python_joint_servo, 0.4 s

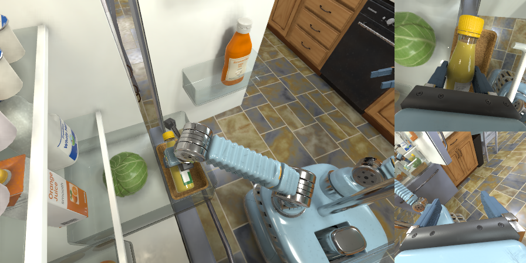R joints -20 -12 -42 91 39 92 106, 385 -306 132, 33 85 -41, 85 -45 -26, 94. L joints -11 -7 -62 54 -10 94 127, 229 653 130, 29 20 -94, 15 -98 -16, 57. Torso joints 241. Camera -46 668 721, 52 -16 -84, -26 -97 2
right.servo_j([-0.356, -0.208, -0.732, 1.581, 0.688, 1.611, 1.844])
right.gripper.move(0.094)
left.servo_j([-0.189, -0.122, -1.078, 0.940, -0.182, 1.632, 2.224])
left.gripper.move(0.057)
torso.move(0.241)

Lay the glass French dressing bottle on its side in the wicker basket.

left.servo_j([-0.054, 0.158, -1.290, 0.895, 0.022, 1.762, 2.073])
left.gripper.move(0.047)
